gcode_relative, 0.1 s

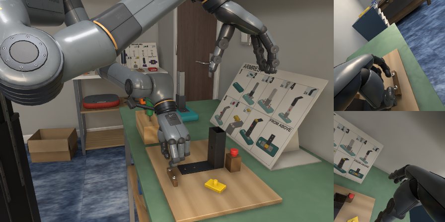R 588 -147 323, 0 0 -100, 100 0 0, 96, tips 17 -13 122, 29 106 124, 6 107 125, -18 107 121. L 439 -95 56, 0 -1 -100, -42 91 -1, 12, tips 17 -27 108, 26 -66 109, 6 -44 75, -13 -41 67. Camera 405 -678 400, 4 95 -32, 100 -4 -1

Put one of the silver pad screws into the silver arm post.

T2 G91 G1 X-0.1 Y-0.2 Z-1.1 A0.0 B0.0 C0.0 S12.4
